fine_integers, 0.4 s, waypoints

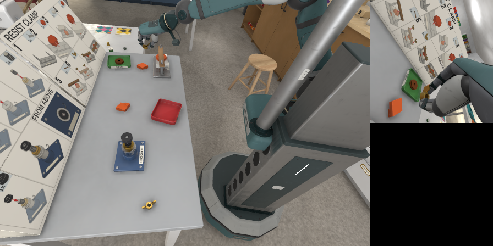R 234 672 142, 35 25 -90, -14 97 21, 5, tips 15 32 124, 16 60 125, 7 44 64. Base. Camera -518 457 539, 66 -1 -75, 12 -99 11
23442,67162,14235,-1364,27415,3290,468,1537,3242,12411,1559,5993,12514,656,4427,6375,0,0,0

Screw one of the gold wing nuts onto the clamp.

33026,64569,13819,331,27902,1113,0,1616,4225,12148,1745,5068,12270,655,4501,6248,1,0,-1
